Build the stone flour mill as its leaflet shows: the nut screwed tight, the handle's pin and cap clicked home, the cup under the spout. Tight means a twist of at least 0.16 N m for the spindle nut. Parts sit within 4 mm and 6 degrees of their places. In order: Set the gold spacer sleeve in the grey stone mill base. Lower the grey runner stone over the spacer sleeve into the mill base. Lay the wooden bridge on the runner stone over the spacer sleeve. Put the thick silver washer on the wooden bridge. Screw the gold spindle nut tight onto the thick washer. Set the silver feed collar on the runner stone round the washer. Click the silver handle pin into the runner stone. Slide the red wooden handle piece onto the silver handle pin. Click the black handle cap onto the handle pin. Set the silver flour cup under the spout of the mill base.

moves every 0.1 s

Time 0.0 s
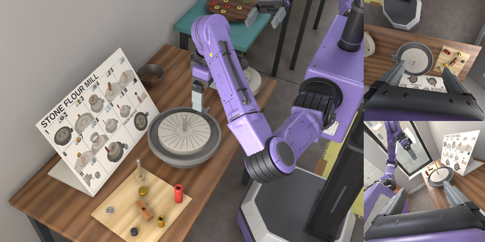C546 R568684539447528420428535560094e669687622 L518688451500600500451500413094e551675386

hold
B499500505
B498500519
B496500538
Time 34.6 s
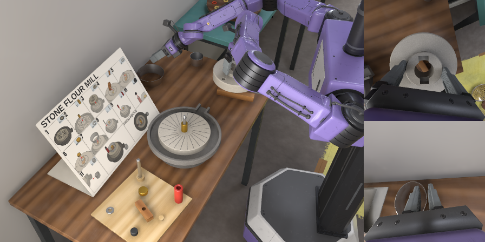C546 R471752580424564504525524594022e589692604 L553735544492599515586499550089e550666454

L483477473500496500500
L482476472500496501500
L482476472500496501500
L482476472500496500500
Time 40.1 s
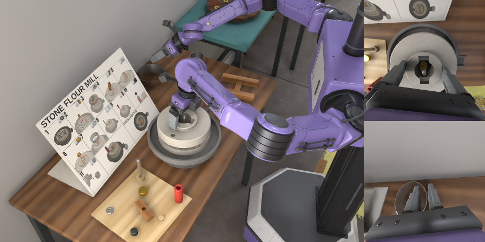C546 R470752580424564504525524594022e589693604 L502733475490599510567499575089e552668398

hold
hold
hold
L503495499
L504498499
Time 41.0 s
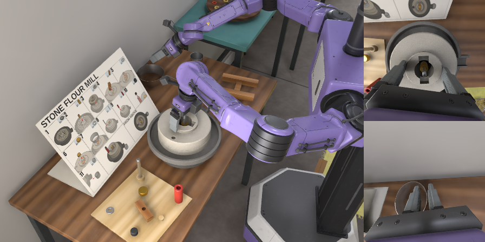C546 R471751580424564504525524594022e589692604 L503735475489599510567500575089e552669398

hold
hold
L502502500500500500510
hold
hold
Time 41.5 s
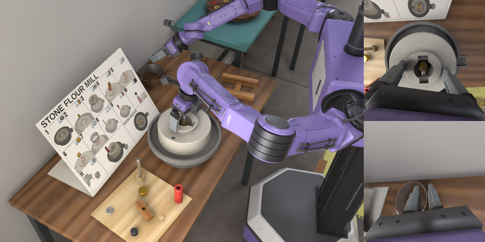C546 R471751580423564504525524594022e589692604 L503735475488599511567500575094e552669398

hold
L500500499
L500485500
L500469499
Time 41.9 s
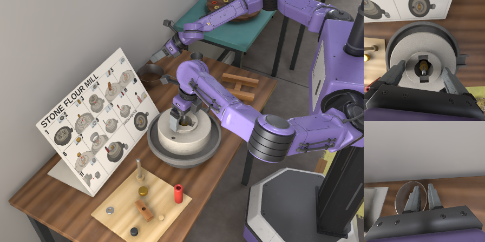C546 R471751580423564504525524594022e589693604 L503733475489599510567500575094e553669398

L498460495501500501500
L495462488503501503500
L489472478505502504500
L484483468506503506460
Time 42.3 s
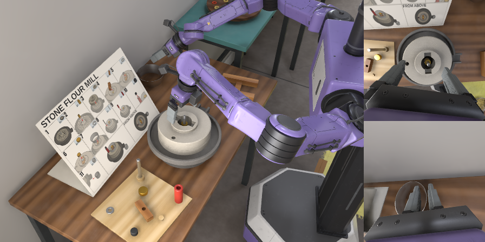C546 R471751580423564504525524594022e589693604 L501721471486598514568500574094e556665394

L480497459508504507460
L477508453509504508460
L476518450509504508482
L475523450509504508500
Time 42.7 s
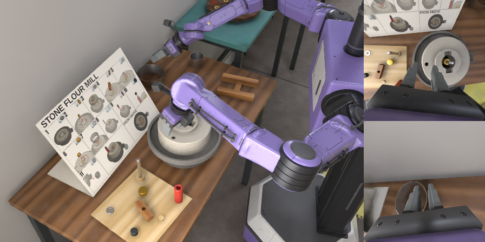C546 R471751580423564504525524594022e589693604 L492723453477594526572498570036e564672381

L476526452509504508500
L477528453509504509500
L478530454509504509500
L478531454509504509500
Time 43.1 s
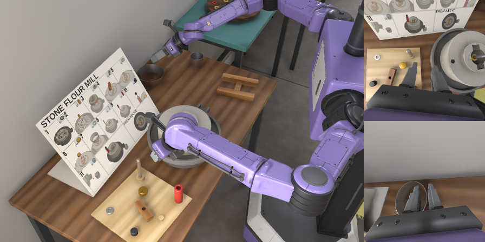C546 R471751580423564504525524594022e589693604 L483734435469587539576498565036e572682371

L478532455510504509500
L478533455510504509500
L479533456509504509500
L479533457509504508500
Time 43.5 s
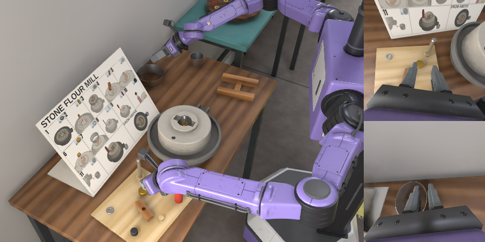C546 R471751580423564504525524594022e589693604 L475746419462578550579499561036e576689368

L482530462507504507500
L485525468506503506500
L491515481
hold
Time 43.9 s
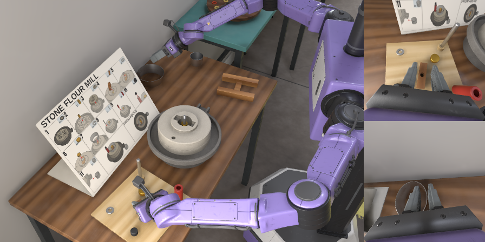C546 R471751580423564504525524594022e589693604 L470754409460572557581499558036e574693369

L499500499
hold
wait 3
L500500500
L499501500
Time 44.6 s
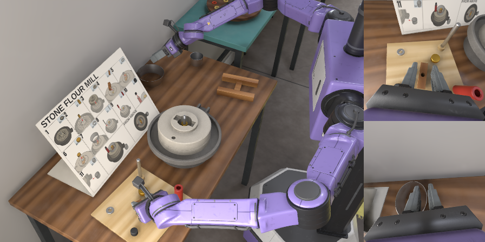C546 R471751580423564504525524594022e589693604 L470754409460572557581500558036e573693369

L498501500
hold
hold
hold
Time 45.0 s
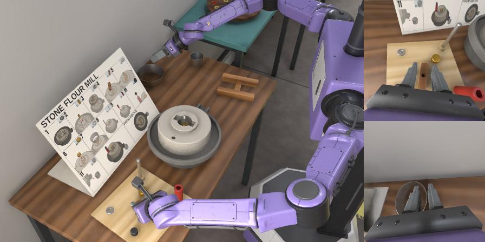C546 R471751580423564504525524594022e589692604 L470755409460572557581500558036e573693370

L502510500
L503518500
L503517500
L502508500500500501500
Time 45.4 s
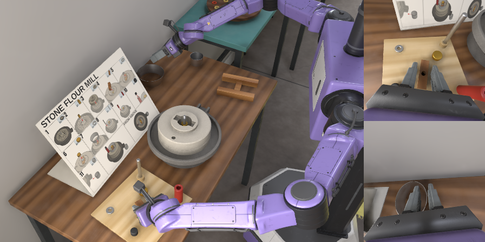C546 R471751580423564504525524594022e589693604 L471760409460572557581500558036e572694370

hold
hold
hold
L500500500500500500464
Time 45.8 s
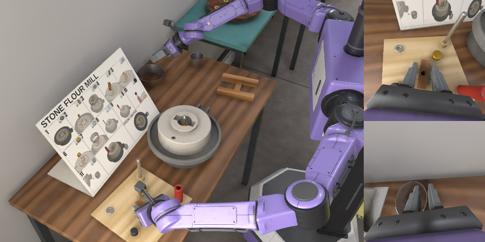C546 R471751580423564504525524594022e589692604 L471760409459571557581500558036e573694369

hold
hold
hold
L500498501
L502487506500499500500
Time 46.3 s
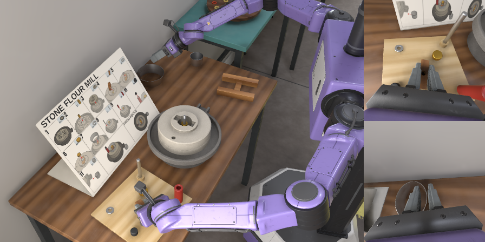C546 R471751580423564504525524594022e589692604 L471760409459571557581500558020e573694369

L505474513500498500500
L511464523500495500500
L515461533500493500500
L518463540500492500500
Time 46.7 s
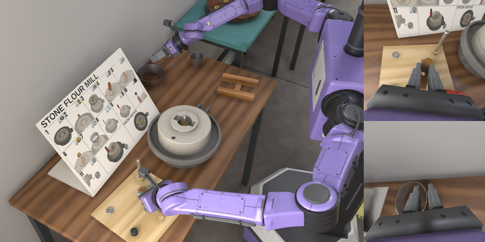C546 R471751580423564504525524594022e589693604 L474749416456571554578500563020e578692366

L519465544500491500500
L520467546500491499500
L521468547501491499500
L521469547501491500500
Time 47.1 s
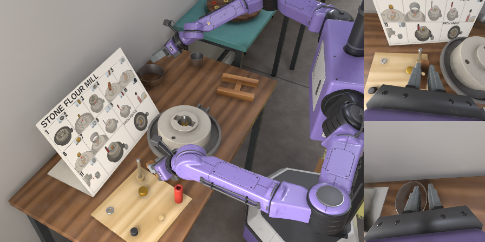C546 R471751580423564504525524594022e589693604 L481736432450572549571500571020e582690365

L522470547500491500500
L522472548500491500500
L522473548500491500500
L522475549500491500500
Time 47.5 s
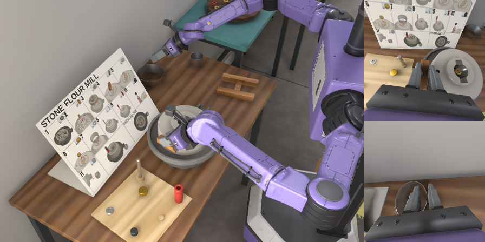C546 R471751580423564504525524594022e589692604 L489726450445572543562501578020e579686366

L522476549500491500500
L522481549501491500500
L521485547501491500500e473481524
L518495539501493500500
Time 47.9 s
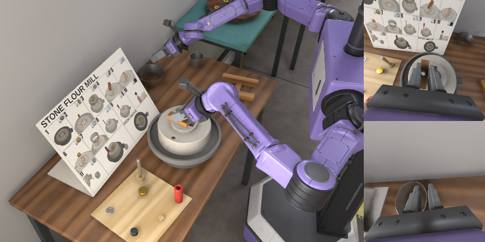C546 R471751580423564504525524594022e589692604 L497719466441571538554500584020e570678373

L514504530500495500500
L508506516
hold
L501501501
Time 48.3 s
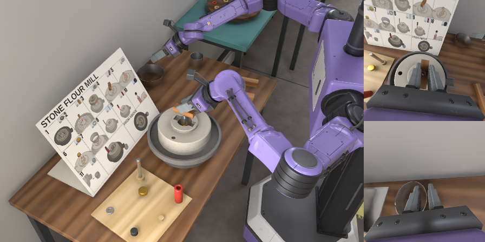C546 R471751580423564504525524594022e589692604 L501719476439571534549500587020e565676378

hold
hold
L499506500
L499512499500499499500
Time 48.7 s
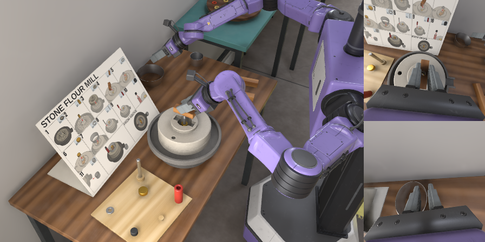C546 R471751580423564504525524594022e589692604 L501721476439571534549500587020e565676378

L500516499
L500514500
L500512500
L500510500
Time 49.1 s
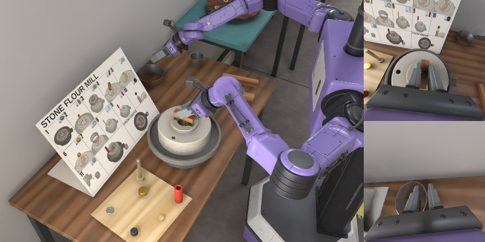C546 R471751580423564504525524594022e589693604 L501726476439572534548500588020e564677379

hold
hold
hold
L500505500
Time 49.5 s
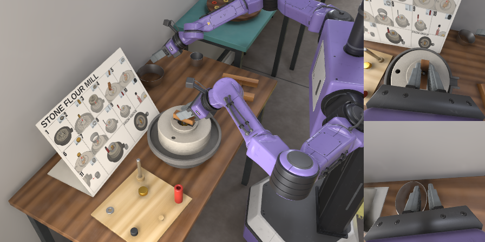C546 R471751580423564504525524594022e589693604 L501727476439572534548500588020e564678379

L500509500
L500513500
L500512500
L500508500
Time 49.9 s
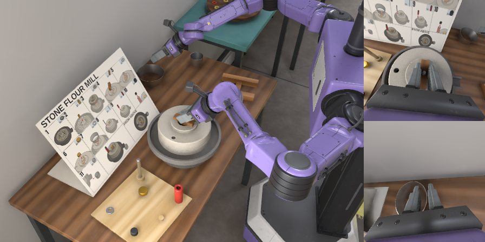C546 R471751580423564504525524594022e589693604 L501731475439572534548500588020e563679379

hold
L500501500
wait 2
L500501500500500500510
hold
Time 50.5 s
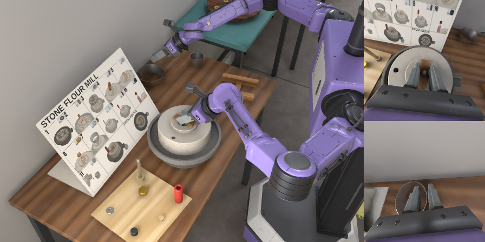C546 R471751580423564504525524594022e589693604 L501732475439571534548500588030e563679379

hold
hold
L499492500
L498478498
L494467493500498500500
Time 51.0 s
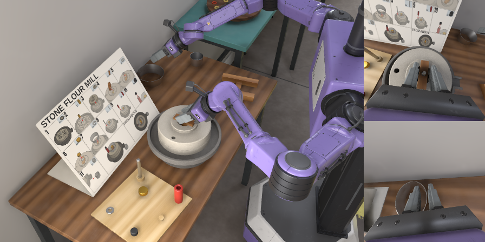C546 R471751580423564504525524594022e589693604 L501729475439572534548500588030e564679379

L488464485500495500500
L479470476500493500500
L470479466500491500500
L464489458500490500506
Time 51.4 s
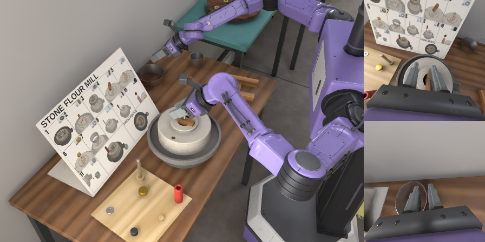C546 R471751580423564504525524594022e589693604 L494718468436572529542500591030e567676377

L461499454500489501500
L461507453500489501500
L461513453500489501500
L461517454500489500500
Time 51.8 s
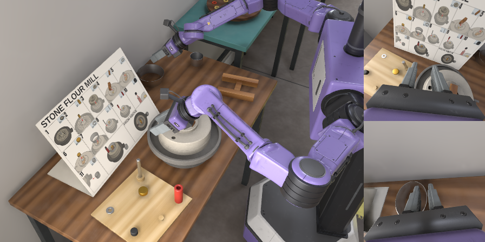C546 R471751580423564504525524594022e589693604 L480719451433571520529500596036e569679374

L462520454500489501500
L463522455500489501500
L464525455499488501500
L465527457499488501500
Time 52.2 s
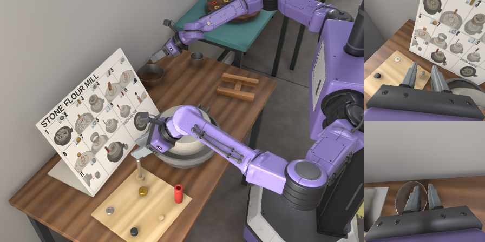C546 R471751580423564504525524594022e589692604 L466727434430571511515500599036e568681374

L465530458500489501500
L466532460500489501500
L468535461500489501500
L470538463500489501500e483516513
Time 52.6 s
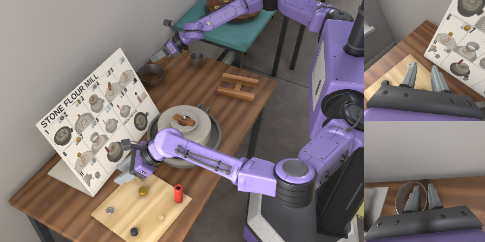C546 R471751580423564504525524594022e589692604 L453738419429571501501500600036e564684378

L472542466500489500500
L477544472500490500500
L484542481500492501500
L492532489500495501500
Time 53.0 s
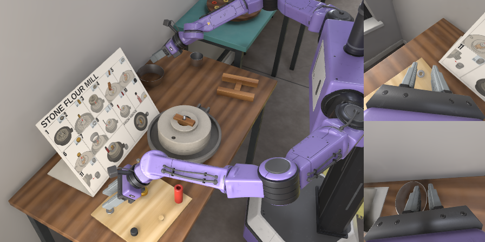C546 R471751580423564504525524594022e589692604 L444754408430571492489500599036e558690383

L497517496
hold
hold
hold
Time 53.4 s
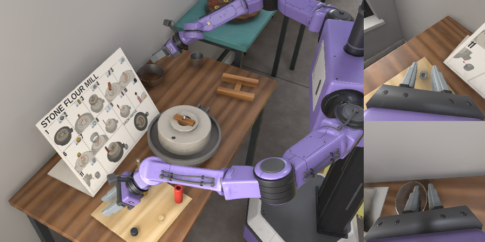C546 R471751580423564504525524594022e589692604 L443758407429570491486500599036e556692384

L501510502
L501518503
L501517502
hold
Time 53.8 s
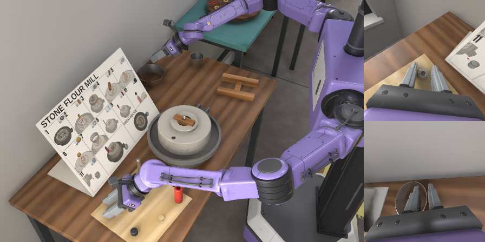C546 R471751580423564504525524594022e589692604 L443763408429570491487500599036e556694385

hold
hold
hold
L500502500500499500495
hold
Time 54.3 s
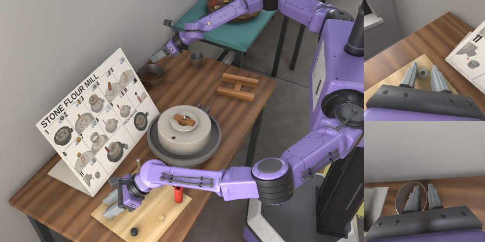C546 R471751580423564504525524594022e589692604 L443763407429570490486500599032e556694385

L500502500500500500495
hold
L500502499500500499495
hold
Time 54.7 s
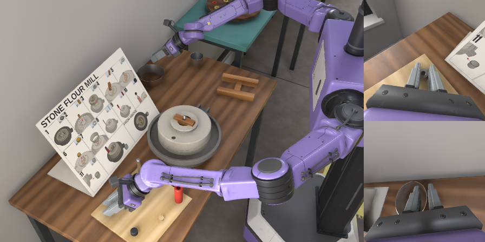C546 R471751580423564504525524594022e589692604 L443763408429570490486500599023e556694385

L500502500500500499495
hold
L500502500500500500495
hold
hold
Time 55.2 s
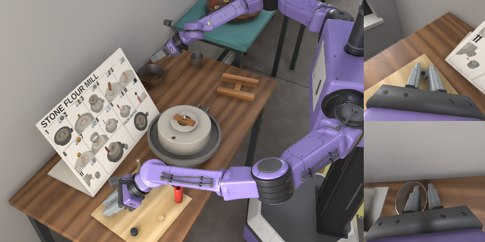C546 R471751580423564504525524594022e589692604 L443763408429570490486500599022e556694385

hold
L502486501
L504471504500502499500
L510455512500505500500
